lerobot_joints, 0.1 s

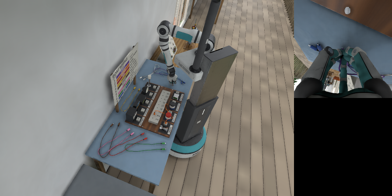R joints -41 77 125 57 -26 -18, 281 70 841, 15 -35 -92, 99 11 12, 8, tips 0 -11 145, 10 -4 145, 6 8 145, -6 13 146, -13 -5 147. Torso joints 954. Base. Camera -788 1059 2196, 55 -35 -76, -49 -87 4
{"j1.pos": -40.6, "j2.pos": 76.8, "j3.pos": 124.7, "j4.pos": 57.1, "j5.pos": -25.8, "j6.pos": -17.6, "grip.pos": 5, "thumb_x.pos": 0.0, "thumb_y.pos": -11.2, "thumb_z.pos": 145.2, "index_x.pos": 10.4, "index_y.pos": -3.7, "index_z.pos": 145.2, "middle_x.pos": 5.6, "middle_y.pos": 8.1, "middle_z.pos": 145.0, "ring_x.pos": -6.3, "ring_y.pos": 13.1, "ring_z.pos": 146.4, "little_x.pos": -13.0, "little_y.pos": -5.5, "little_z.pos": 146.6, "t1.pos": 954.3, "forward.pos": 0.0, "left.pos": 0.0, "turn_left.pos": 0.0}

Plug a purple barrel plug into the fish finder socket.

{"j1.pos": -31.3, "j2.pos": 75.4, "j3.pos": 127.4, "j4.pos": 33.0, "j5.pos": -24.9, "j6.pos": -4.2, "grip.pos": 0, "thumb_x.pos": 0.0, "thumb_y.pos": -8.4, "thumb_z.pos": 143.8, "index_x.pos": 6.3, "index_y.pos": -1.9, "index_z.pos": 142.8, "middle_x.pos": 3.0, "middle_y.pos": 4.2, "middle_z.pos": 142.2, "ring_x.pos": -4.0, "ring_y.pos": 5.6, "ring_z.pos": 143.0, "little_x.pos": -5.6, "little_y.pos": -1.9, "little_z.pos": 142.9, "t1.pos": 953.8, "forward.pos": 0.1, "left.pos": -0.1, "turn_left.pos": 0.0}
